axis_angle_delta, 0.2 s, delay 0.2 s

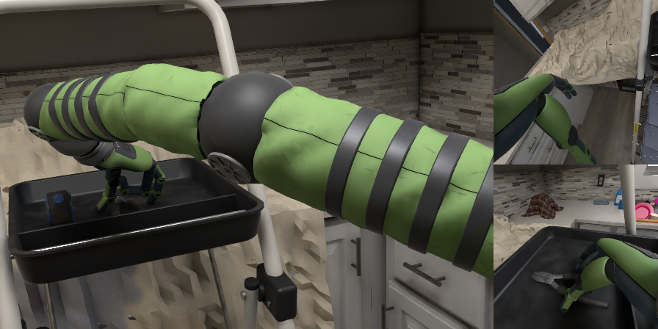R 816 -555 1064, 39 -35 -85, -70 -72 -3, 46, tips 16 0 145, 15 86 143, 7 34 72. L 672 -6 1215, 0 0 -100, -100 0 0, 118, tips 15 27 141, 23 -110 144, 6 -110 144. Camera 241 217 1359, 39 -89 -25, -92 -39 -6

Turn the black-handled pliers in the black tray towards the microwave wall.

right position: -1.2 0.9 6.9; rotation: 0.24 -0.91 0.34 0.1; gripper: 5.3; thumb: -0.1 -0.6 -0.2; index: 0.0 0.2 0.0; middle: 0.0 -0.1 0.9
left position: 0.0 0.0 0.0; rotation: -0.38 -0.89 -0.27 0.1
